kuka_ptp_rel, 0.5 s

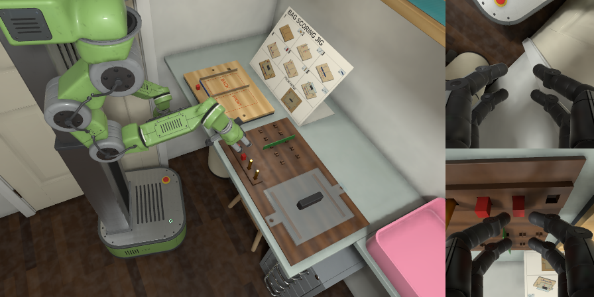R joints -4 -51 56 102 32 -88 -75, 438 -149 941, 54 14 -83, -25 97 0, 21, tips 19 -18 147, 18 19 147, -18 18 146, -18 -18 147. L joints 6 -39 19 73 153 63 130, 168 241 601, -2 13 -99, -84 53 9, 29, tips 18 23 147, 18 -22 147, -18 -22 147, -18 23 147. Torso joints 778. Base. Camera 166 -769 1817, 18 55 -81, 98 -20 8

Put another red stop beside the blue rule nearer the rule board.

R: PTP_REL {A1 0.10, A2 0.34, A3 -1.17, A4 -0.63, A5 -0.61, A6 1.85, A7 -0.98}
R: GRIP(10.9)
R: SET_thumb({thumb_x -1.0, thumb_y 2.6, thumb_z 0.1})
R: SET_index({index_x 0.0, index_y -3.3, index_z -0.9})
R: SET_middle({middle_x 0.0, middle_y -7.0, middle_z 0.6})
R: SET_ring({ring_x 0.0, ring_y 8.9, ring_z 0.6})
